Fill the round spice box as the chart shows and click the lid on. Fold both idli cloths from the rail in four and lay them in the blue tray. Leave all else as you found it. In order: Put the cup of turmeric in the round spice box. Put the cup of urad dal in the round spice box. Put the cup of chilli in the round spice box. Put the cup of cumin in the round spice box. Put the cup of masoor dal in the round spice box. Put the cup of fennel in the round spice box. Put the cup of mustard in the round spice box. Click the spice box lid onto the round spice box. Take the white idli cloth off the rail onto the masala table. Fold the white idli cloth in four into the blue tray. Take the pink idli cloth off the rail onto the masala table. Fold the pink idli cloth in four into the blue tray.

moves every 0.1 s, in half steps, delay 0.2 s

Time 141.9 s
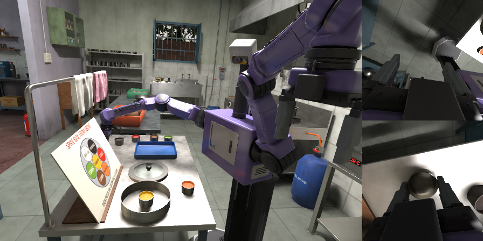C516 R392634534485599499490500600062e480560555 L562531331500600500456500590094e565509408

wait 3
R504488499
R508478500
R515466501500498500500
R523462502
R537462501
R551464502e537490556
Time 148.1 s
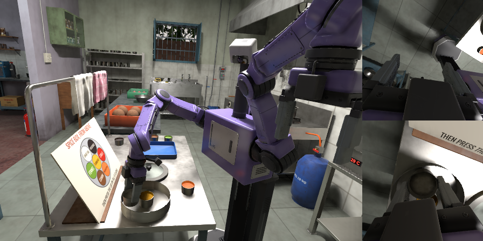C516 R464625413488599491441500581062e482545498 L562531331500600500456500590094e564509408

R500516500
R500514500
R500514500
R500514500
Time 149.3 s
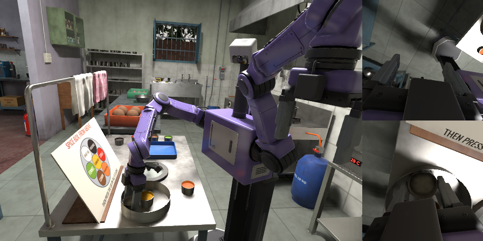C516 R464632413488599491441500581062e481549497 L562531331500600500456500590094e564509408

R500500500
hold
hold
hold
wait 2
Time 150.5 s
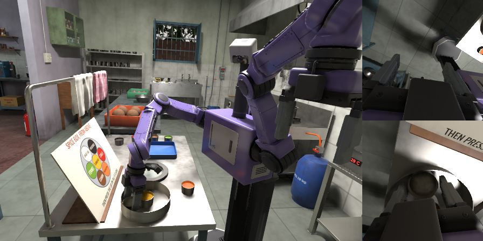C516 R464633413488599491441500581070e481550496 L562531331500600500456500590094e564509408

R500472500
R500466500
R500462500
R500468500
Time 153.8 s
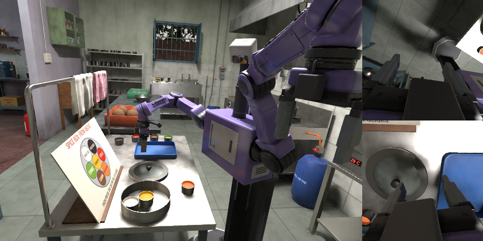C516 R457616506497600498470501595079e500560580 L562531331500600500456500590094e564509408

R463502625504512497500e543588524
R461502628504512497500e542568518
R462502630504512497500e537554513
R460504630504510497500e532544510
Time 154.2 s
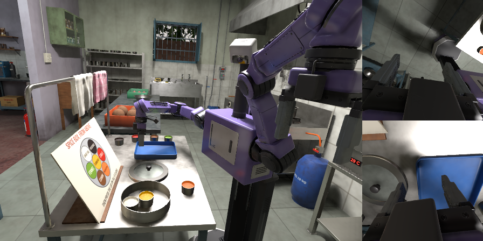C516 R452616525499600498475502597079e507577587 L562531331500600500456500590094e564509408

R458506630504508499500
R456508633504508499500
R454510631502508500500e515510505
R455512627502508500500
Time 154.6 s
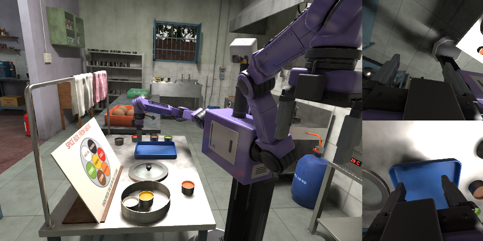C516 R445617544500600499481501598079e513585589 L562531331500600500456500590094e564509408

R456516620502508500500
R462518609
R466518600502506502500
R472520587502506502500
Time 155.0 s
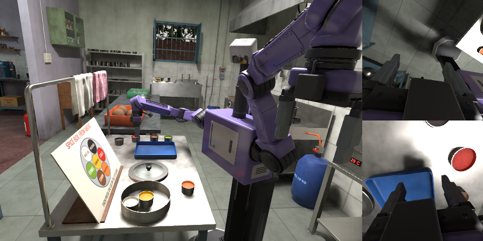C516 R438619564500600499485501599079e515587589 L562531331500600500456500590094e564509408

R476520578
R482522565502506500500
R488522555
R492530544
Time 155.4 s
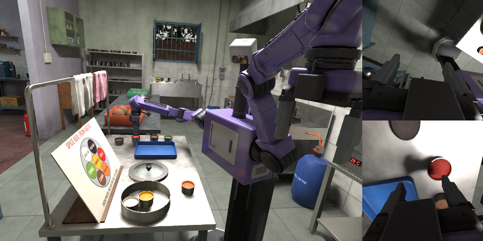C516 R433622578500600499488501599079e514586589 L562531331500600500456500590094e564509408

R495538536
R497544525
R498544513
R499542506
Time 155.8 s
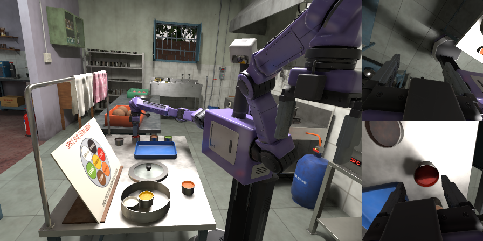C516 R432626586501600499490501599079e514586589 L562531331500600500456500590094e564509408

R500536502
hold
R500512500
hold
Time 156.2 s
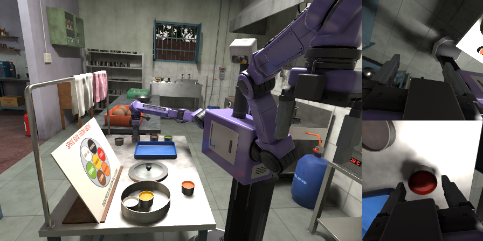C516 R431633587500600500490500599079e514588589 L562531331500600500456500590094e564509408

hold
hold
R500500500500500502497
hold
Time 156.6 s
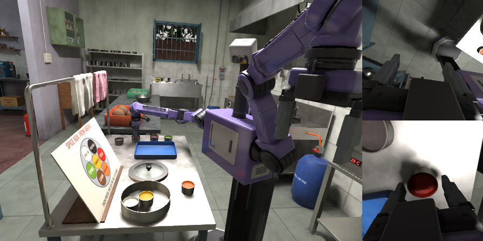C516 R431634587500600500490500599079e515588589 L562531331500600500456500590094e564509408

R500500500500500500497
R500500500500500500497
R500500500500500500497
R502500500500500500497
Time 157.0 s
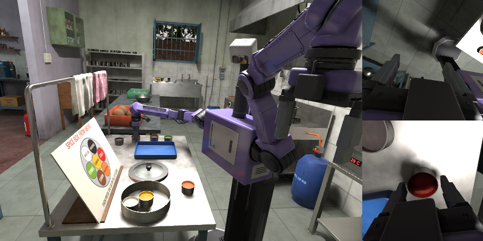C516 R431634587500600500490500599073e515589589 L562531331500600500456500590094e564509408

R502500500500500500497
R502500500500500500497
R500500500500500500497
R500498500500500500497
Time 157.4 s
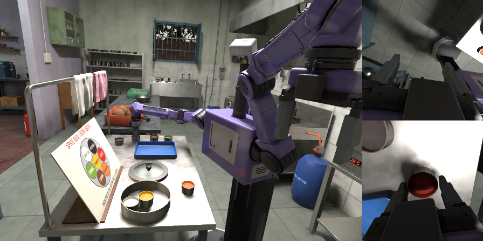C516 R431635587500600500490500599067e515589589 L562531331500600500456500590094e564509408

R500498500500500500497
R500498500500500500497
R500500500500500500497
hold
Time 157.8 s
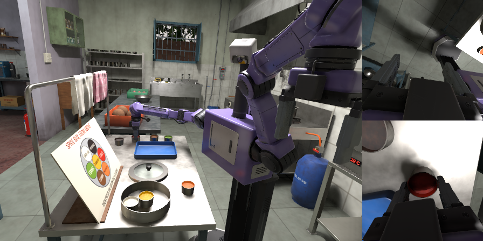C516 R431634587500600500490500599061e515589589 L562531331500600500456500590094e564509408

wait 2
R500486500500498500497
R500474498500496500500
R502458498500494500500
R505450495500492500500
R506448489500488500500
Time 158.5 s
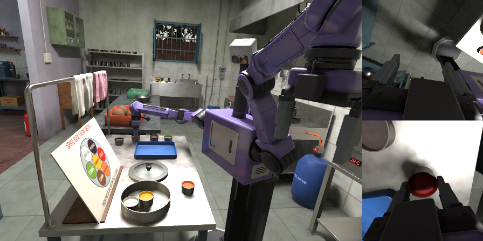C516 R431632587500600500489500599060e515588589 L562531331500600500456500590094e564509408

R510452480500484500500
R515456462500480500500
R523458441500476500500
R532460412500472500500
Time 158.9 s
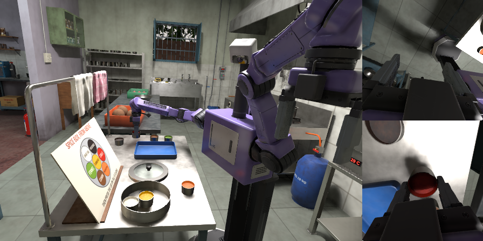C516 R432625585500600500482500598060e515587589 L562531331500600500456500590094e564509408

R540464389500468498500
R547470373500466498500
R549476364500464498500
R550482366500464498500
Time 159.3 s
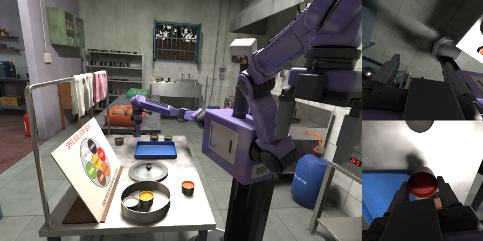C516 R437619572499600500467500595060e516587590 L562531331500600500456500590094e564509408

R549486371500462498500
R547490373500462498500
R547492375498462498500
R547494375498462500500
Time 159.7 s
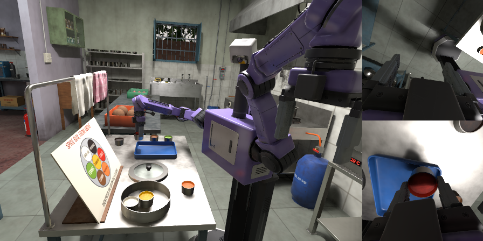C516 R445616552500600501450499586060e516585590 L562531331500600500456500590094e564509408

R549494375498462500500
R547494373500462500500
R547496373500462498500
R545496373500462498500
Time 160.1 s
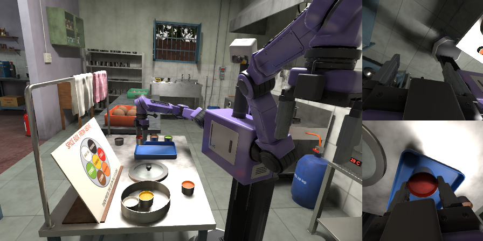C516 R452614533499600500433499574060e512580589 L562531331500600500456500590094e564509408

R545498373498460498500
R543498374498460498500
R541498372498460500500
R538500370498462500500
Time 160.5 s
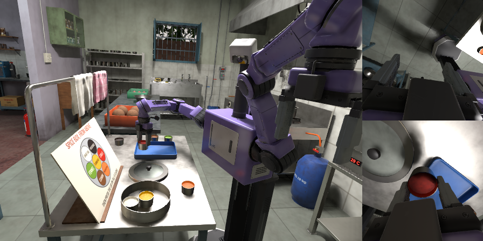C516 R459614513500600501419499559060e504570584 L562531331500600500456500590094e564509408

R536500371498462500500
R534502369498462498500
R534504369498462498500
R534506369498462500500
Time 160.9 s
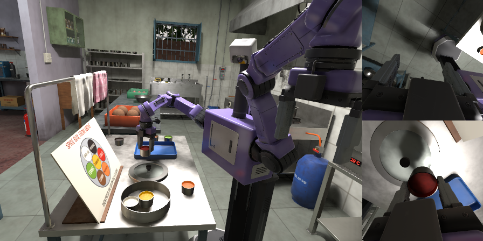C516 R464614496500600501410499543060e494556574 L562531331500600500456500590094e564509409

R534508369498462500500
R530508372498462500500
R527510375498464500500
R522510382498466500500e467490390
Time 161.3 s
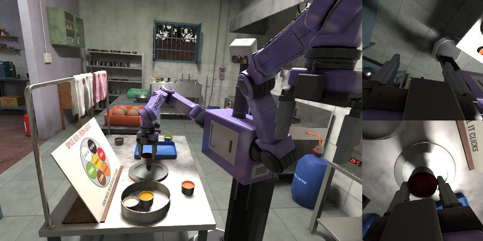C516 R469615476500600501403500524060e485546556 L562531331500600500456500590094e564509409

R520512390498470500500
R516512403498474498500
R512514414498478498500
R508516425496482501500
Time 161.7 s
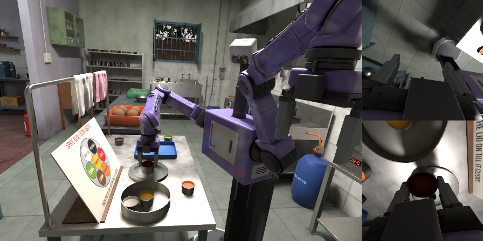C516 R473616457500600501400500505060e479543538 L562531331500600500456500590094e564509409

R506518436496486501500
R504518446498488500500
R502516457498490500500e492516461
R501512471
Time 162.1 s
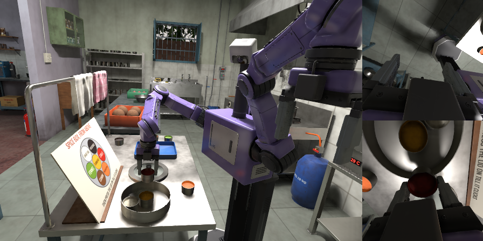C516 R475619445500600501400500494060e477544526 L562531331500600500456500590094e564509408

R501506485
hold
hold
hold
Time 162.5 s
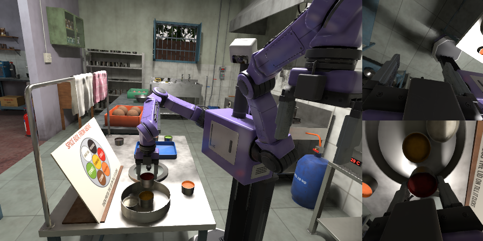C516 R476621439500600500401500490060e476546521 L562531331500600500456500590094e564509408

hold
R500502500
R500506500
R500512502
R500514502
R500516502
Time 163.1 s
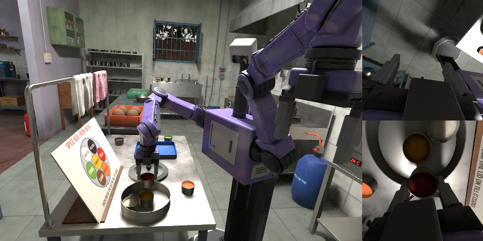C516 R476621439500600500401500490060e476546521 L562531331500600500456500590094e564509409

R500514500
R500514500
R500514500
R500516500
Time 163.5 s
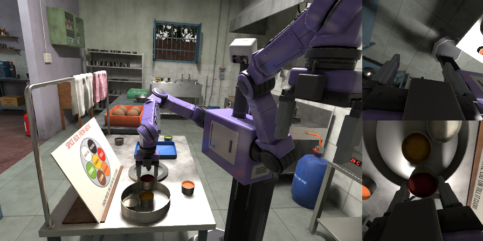C516 R476623439500600500401500490060e476547521 L562531331500600500456500590094e564509408

R500516502
R500516502
R500516502
R500516500
